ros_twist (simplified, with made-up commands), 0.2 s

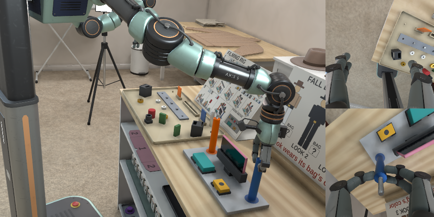R 339 -745 132, 0 1 -100, 71 70 0, 17, tips 0 -17 129, 12 17 131, -12 17 131. L 567 183 218, 0 0 -100, 0 -100 0, 126, tips 0 75 145, 12 -74 147, -12 -74 147. Base. Camera -386 -1187 643, 57 71 -41, 80 -60 8

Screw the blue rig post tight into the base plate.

right_twist: {linear: {x: 0.003, y: 0.004, z: 0.000}, angular: {x: 0.01, y: -0.01, z: -2.09}}
right_gripper: {position: 0.002}
right_thumb: {thumb_x: 0.000, thumb_y: 0.000, thumb_z: 0.000}
right_index: {index_x: 0.000, index_y: 0.000, index_z: 0.000}
right_middle: {middle_x: 0.000, middle_y: 0.000, middle_z: 0.000}
left_twist: {linear: {x: 0.000, y: 0.000, z: 0.000}, angular: {x: 0.00, y: 0.00, z: 0.00}}
left_gripper: {position: 0.126}
left_thumb: {thumb_x: 0.000, thumb_y: 0.000, thumb_z: 0.000}
left_index: {index_x: 0.000, index_y: 0.000, index_z: 0.000}
left_middle: {middle_x: 0.000, middle_y: 0.000, middle_z: 0.000}
cmd_vel: {linear: {x: 0.000, y: 0.000}, angular: {z: 0.00}}
